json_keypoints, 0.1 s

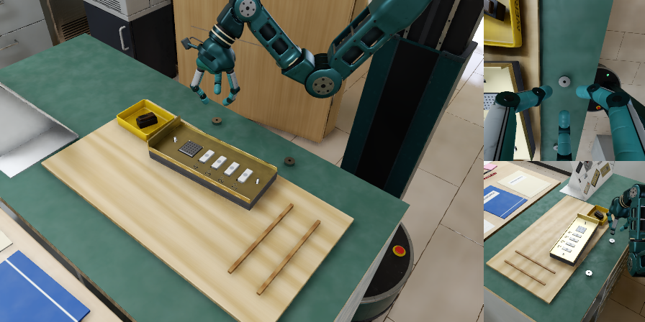R 351 -349 942, 0 0 -100, -91 42 0, 42, tips 0 -29 152, 25 15 153, -25 15 153. Base. Camera 1028 234 1591, -58 -42 -70, -62 78 4
{"arm": {"points": [351.5, -348.3, 1062.3, 379.0, -361.6, 942.3, 323.1, -335.6, 942.4], "thumb": [0.0, -29.2, 152.4], "index": [25.1, 14.5, 152.5], "middle": [-25.3, 14.6, 152.6]}, "base": [0.0, 0.0, 0.000]}

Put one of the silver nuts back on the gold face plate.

{"arm": {"points": [351.5, -348.5, 1056.2, 379.2, -361.8, 936.1, 322.9, -335.7, 936.3], "thumb": [0.0, -29.3, 152.4], "index": [25.5, 14.3, 152.5], "middle": [-25.3, 14.6, 152.4]}}
